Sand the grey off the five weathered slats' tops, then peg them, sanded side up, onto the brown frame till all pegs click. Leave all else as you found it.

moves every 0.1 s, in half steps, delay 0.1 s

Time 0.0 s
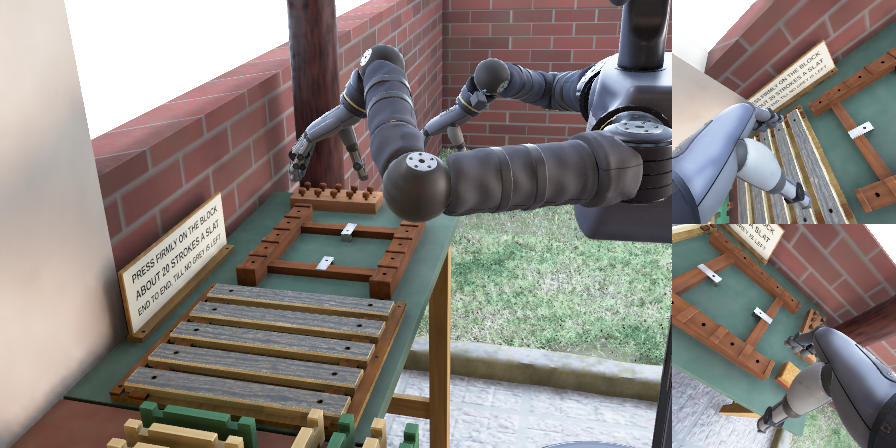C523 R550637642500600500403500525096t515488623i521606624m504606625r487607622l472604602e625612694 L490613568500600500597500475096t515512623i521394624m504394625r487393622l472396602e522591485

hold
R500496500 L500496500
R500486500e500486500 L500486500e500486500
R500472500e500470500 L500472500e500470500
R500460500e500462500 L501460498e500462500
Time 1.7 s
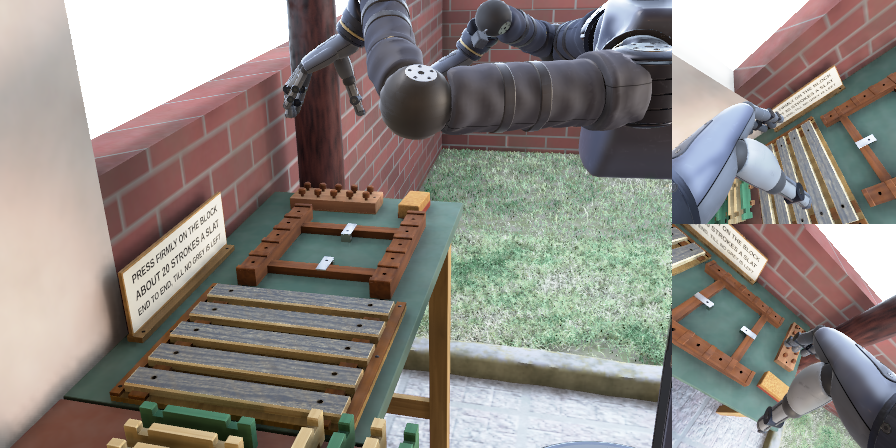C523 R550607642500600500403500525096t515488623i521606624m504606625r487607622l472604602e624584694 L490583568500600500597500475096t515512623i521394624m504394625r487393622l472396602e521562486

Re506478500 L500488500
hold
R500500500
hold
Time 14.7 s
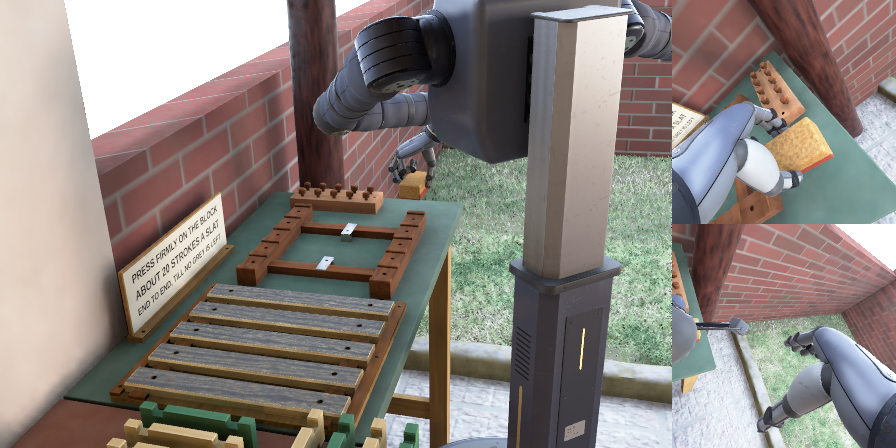C523 R591605682500600500458500591096t515488623i521606624m504606625r487607622l472604602e680579657 L538657674500600501592500462048t515486624i524423625m507423625r491461561l479461555e494600623

L500480500t505455485r500499497l500499498
hold
hold
Lr499499499l500499499 B500500501
B500500507
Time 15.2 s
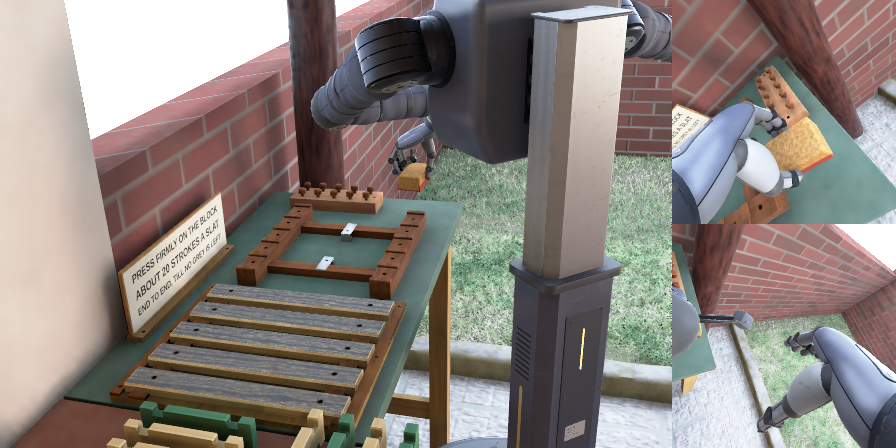C523 R591605682500600500458500591096t515488623i521606624m504606625r487607622l472604602e680579657 L538653675500600500592500462048t515486624i524423625m507423625r491460558l479460552e493597624

B500500520
R497500500 L497498497500498500500r500499499l500499499 B500500535
B500500547
L496500499 B500500557
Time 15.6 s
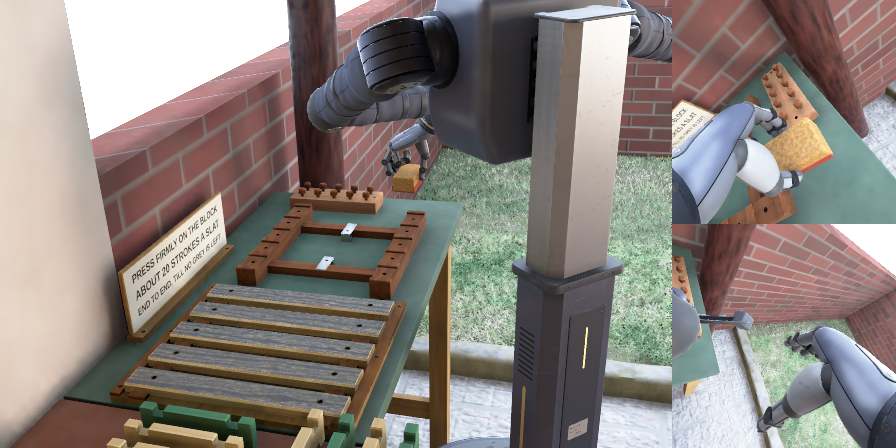C523 R585605683500600500453500588096t515488623i521606624m504606625r487607622l472604602e674579663 L532653672500600500595500467048t515486624i524423625m507423625r490459557l478459552e489597619

Lr500498499 B500500564
R498500499 L498500499 B500500569
B500500571
B500500571
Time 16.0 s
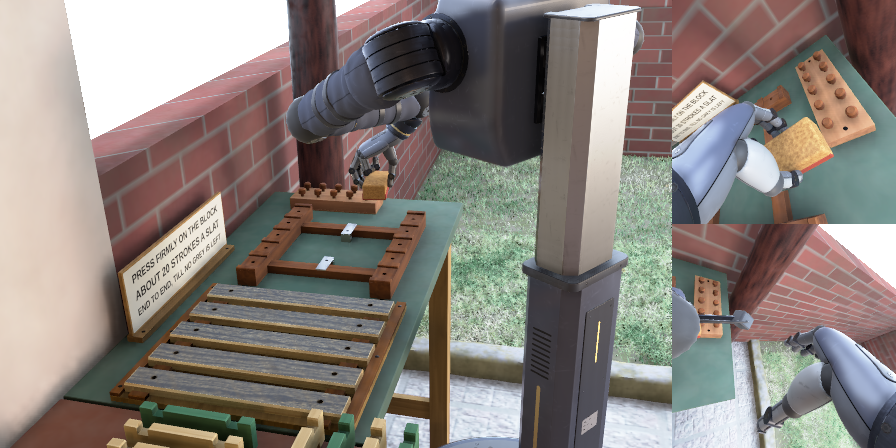C523 R561605682500600500437500578096t515488623i521606624m504606625r487607622l472604602e653580680 L511653661500600500599500487048t515486624i524423625m507423625r490457556l478458551e480597601

B500500568
B500500562
B500500553
B500500541
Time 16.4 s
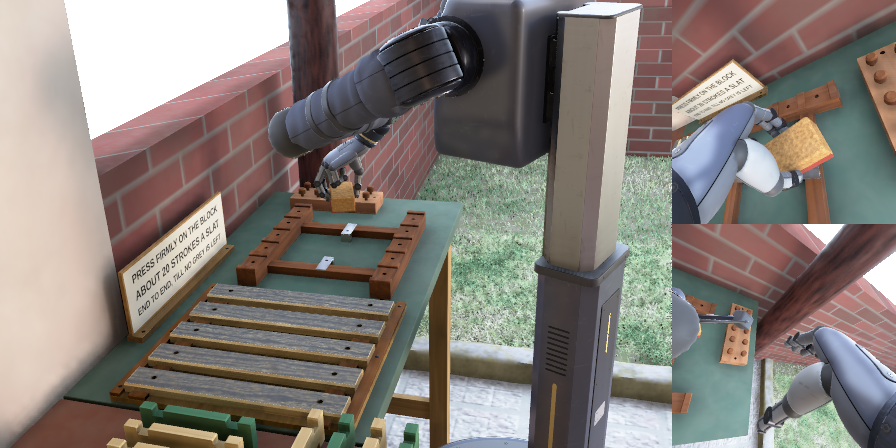C523 R536605676500600500422500563096t515488623i521606624m504606625r487607622l472604602e626580693 L492653645500600500600500508048t515486624i524423625m507423625r490457556l478458551e474597580

R503498500 B500500529
L503498503 B500500515
R504500501
hold
